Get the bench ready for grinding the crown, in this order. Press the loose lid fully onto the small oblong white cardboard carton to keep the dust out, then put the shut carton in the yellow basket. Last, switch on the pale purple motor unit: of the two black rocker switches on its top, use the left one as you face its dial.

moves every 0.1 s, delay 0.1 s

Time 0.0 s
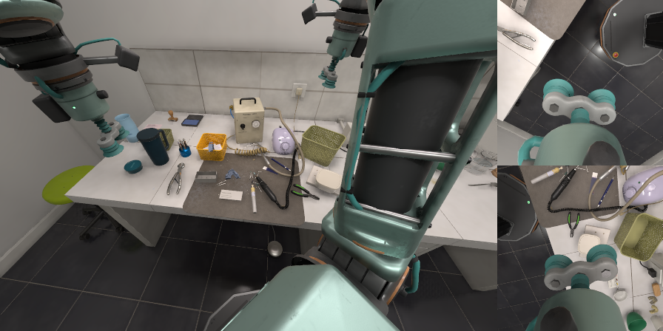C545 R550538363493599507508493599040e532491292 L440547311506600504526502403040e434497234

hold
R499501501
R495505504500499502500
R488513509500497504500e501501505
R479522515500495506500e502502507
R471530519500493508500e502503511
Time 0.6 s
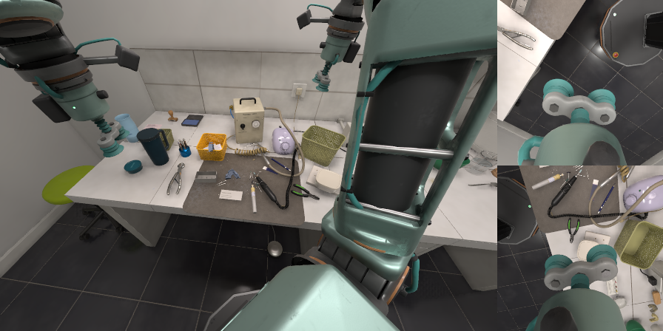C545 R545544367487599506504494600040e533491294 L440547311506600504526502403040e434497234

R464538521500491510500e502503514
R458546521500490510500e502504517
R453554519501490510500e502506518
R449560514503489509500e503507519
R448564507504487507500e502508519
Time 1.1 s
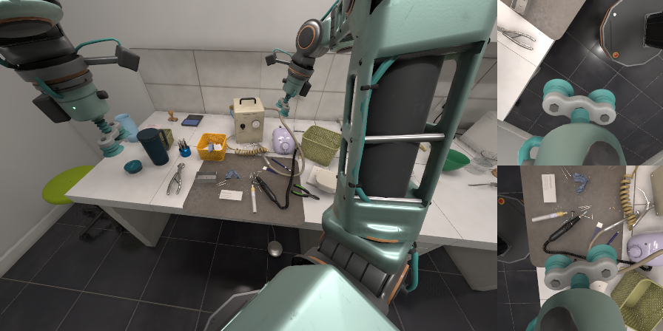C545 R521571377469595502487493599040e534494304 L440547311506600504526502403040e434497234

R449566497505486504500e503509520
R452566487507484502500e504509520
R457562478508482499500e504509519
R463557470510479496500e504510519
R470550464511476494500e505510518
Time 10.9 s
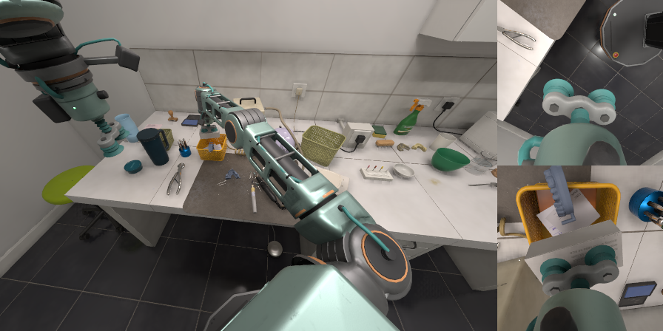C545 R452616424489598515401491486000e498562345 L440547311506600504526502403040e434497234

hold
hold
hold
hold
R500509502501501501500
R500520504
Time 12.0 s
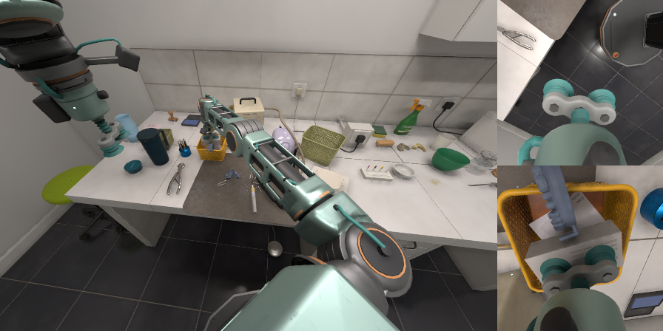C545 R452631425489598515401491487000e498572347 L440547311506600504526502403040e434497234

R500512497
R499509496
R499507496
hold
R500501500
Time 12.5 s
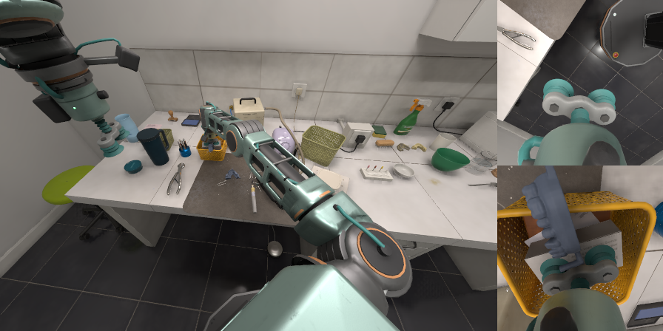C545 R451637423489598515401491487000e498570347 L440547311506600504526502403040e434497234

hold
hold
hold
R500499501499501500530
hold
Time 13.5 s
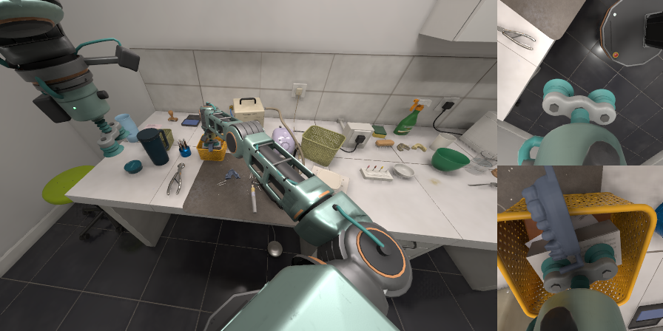C545 R451637423489598515401491487040e498572347 L440547311506600504526502403040e434497234

R500490504
R501479507e498512499
R501465505e499498499
R500456502e502481499
R500458500e502481499
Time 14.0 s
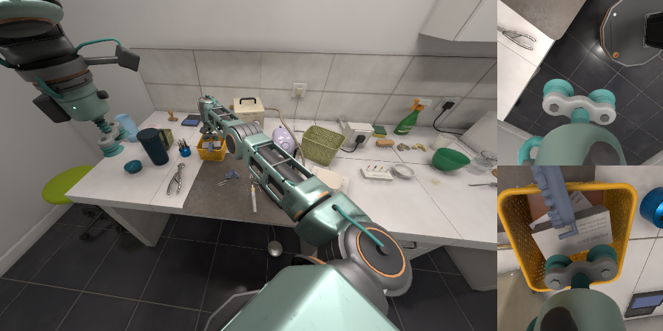C545 R451622426489598515401490487040e498570346 L440547311507600503526502403040e434497234

R501468499e501488500
R500483500e501494498
Re500500499
R500500500
hold
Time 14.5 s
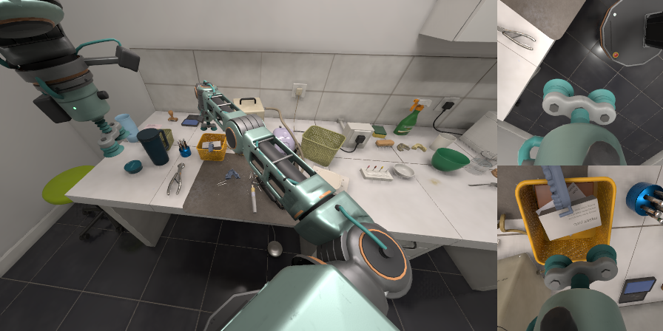C545 R452614426489598515401491487040e498567346 L440548311506600504526502403040e434497234

R502499500
R512495501502500500500
R525490501503499500500
R537483500504498500500
R545479500504498501500
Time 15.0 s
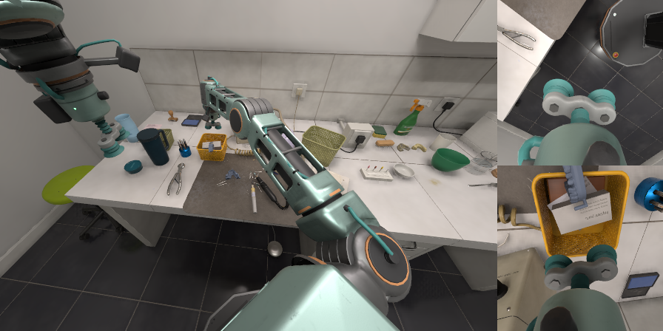C545 R462610426488598519401491485040e506549346 L440548311507600504526502403040e434498234

R549478500505498501500
R549480500505499500500
R548480501504499500500
R548480501504498500500
R549480501505498500500
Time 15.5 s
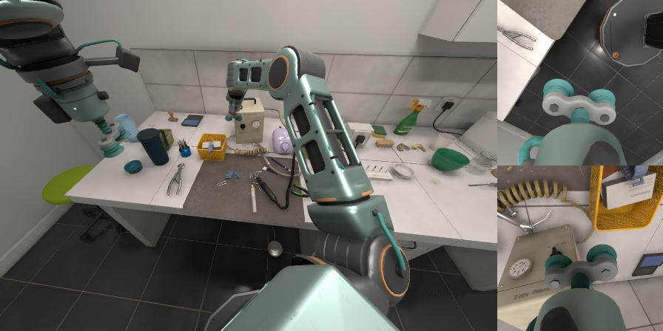C545 R488599427486595527402491481040e529527343 L440548311507600504526502403040e434498234

R550481502505498501500
R550484503505498501500
R551487505505498500500
R551491506505498500500
R551495508505498500500
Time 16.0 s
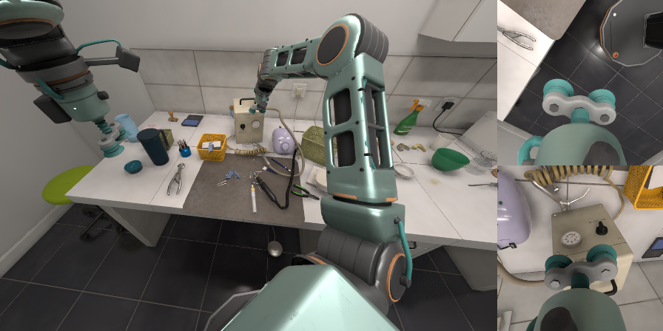C545 R516591429483592536403491476040e550518338 L440548311507600504526502403040e434498234

R551500510505498500500
R551505511505499501500
R550510512505499501500
R548514514505498500500
R546517516505498500500
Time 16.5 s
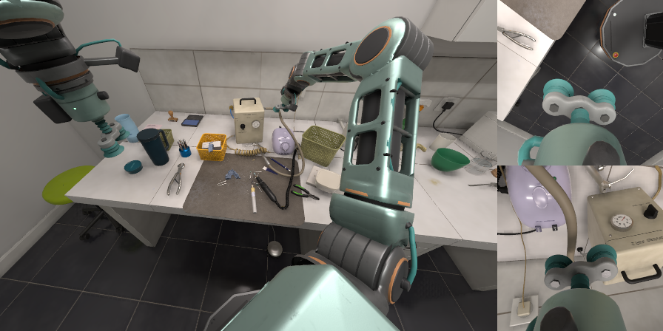C545 R543594435481588544404493472040e566521338 L440548311507600504526502403040e433498234

R542520517505498501500
R530526520505498501500
R516532523505499500500
R500534524504499500500
R487533522503499500500
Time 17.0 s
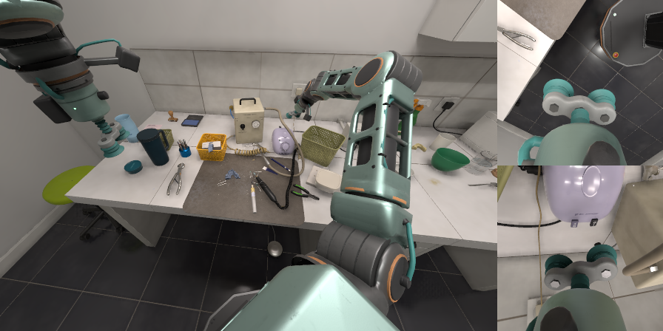C545 R557609446478584550405494468040e572536346 L440547311506600504526502403040e433497234

R484528518503500500500
R487522514
R492512508502500501500
hold
hold
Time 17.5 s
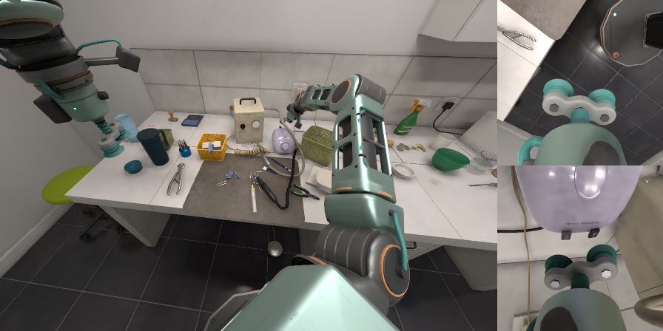C545 R552619453477582553405495468040e567545351 L440548311506600504526502403040e434497234

R499499499
hold
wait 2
R499499500
hold
hold
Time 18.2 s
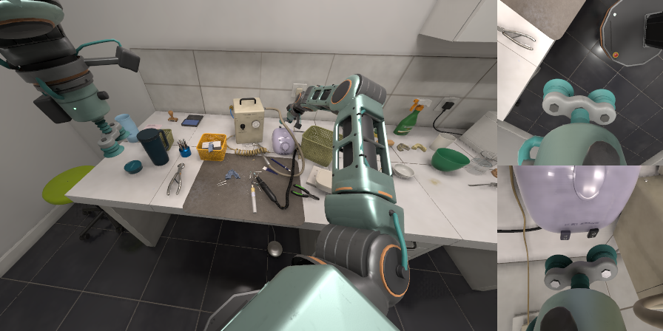C545 R551619453477582553405495468040e567545351 L440548311506600504526502403040e434497234

hold
R499504509
R498508518499499500500
R497511522
R497512520
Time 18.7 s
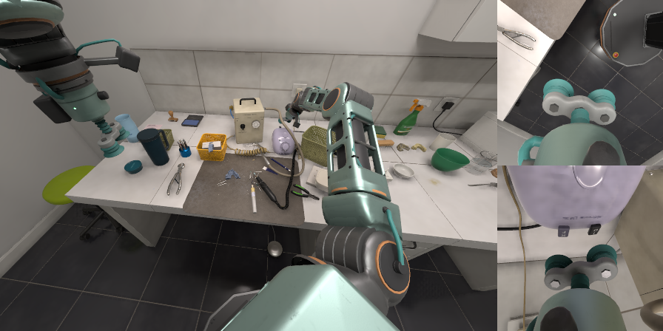C545 R551622459477582552406494467040e563554356 L440548311506600504526502403040e434497234

R498512511
R500511502501500500500
R500510497
R500509496
R500506497
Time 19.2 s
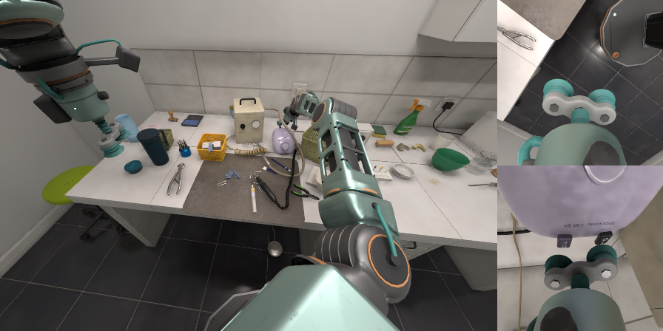C545 R550628461477582552406494467040e561561357 L440548311506600504526502403040e434498234

hold
hold
hold
hold
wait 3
R501489502
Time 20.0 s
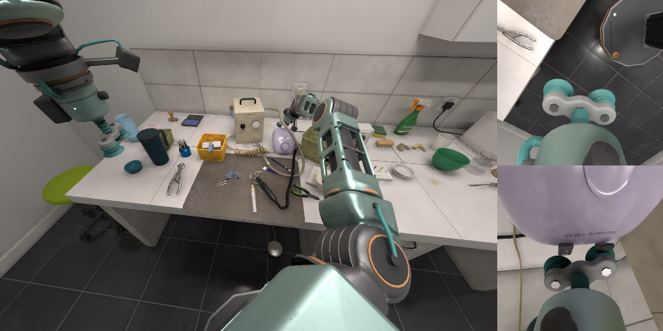C545 R550629461477582552406494467040e561561357 L440548311506600504526502403040e434497234

R501479503
R504471492
R509465480
R513461472
R514461469
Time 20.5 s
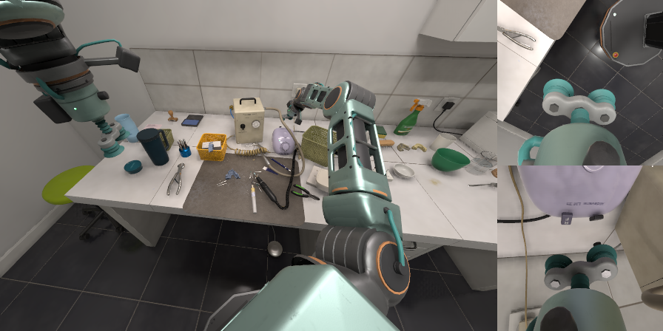C545 R554613455477582553406494467040e567544351 L440548311507600503526502403040e434498234

R511468474
R508477481
R504488490
hold
hold
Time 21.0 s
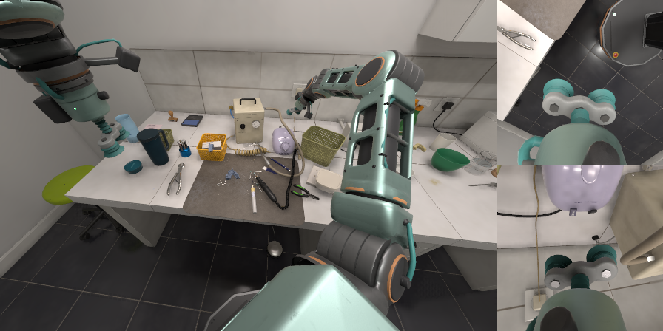C545 R557602446477582553406495467040e573532343 L440548311506600504526502403040e434498234

hold
hold
hold
hold
hold
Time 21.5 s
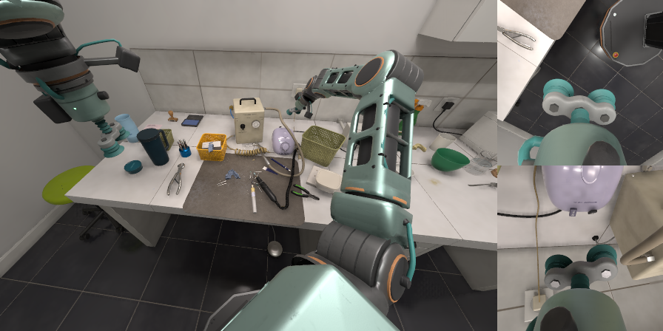C545 R557602446477582552406495467040e573532343 L440548311506600504526502403040e434498234

hold
hold
hold
hold
hold
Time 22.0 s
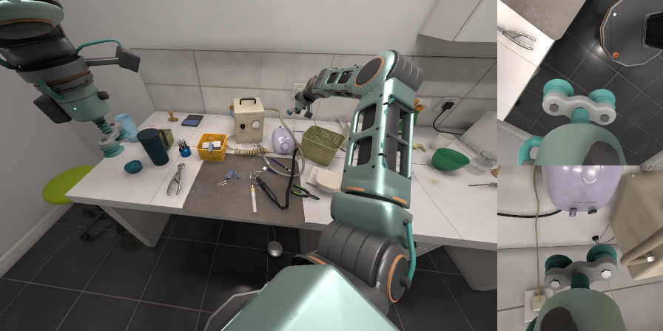C545 R557602446477582552406495467040e573532343 L440548311506600504526502403040e434497234

done
